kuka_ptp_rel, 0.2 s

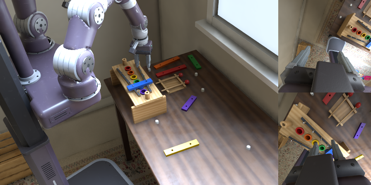R joints -27 45 27 79 1 30 -14, 454 11 911, 0 1 -100, 63 -77 -1, 44. L joints 23 5 28 113 0 34 -24, 345 313 1063, 0 0 -100, 0 -100 0, 94. Torso joints 793. Base. Camera -196 -965 1743, 40 64 -65, 80 -60 -10

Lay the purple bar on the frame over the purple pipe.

R: PTP_REL {A1 5.85, A2 2.03, A3 -0.19, A4 -1.73, A5 -0.79, A6 -0.15, A7 -1.33}
L: PTP_REL {A1 0.10, A2 -0.05, A3 0.02, A4 0.05, A5 0.04, A6 -0.03, A7 -0.13}
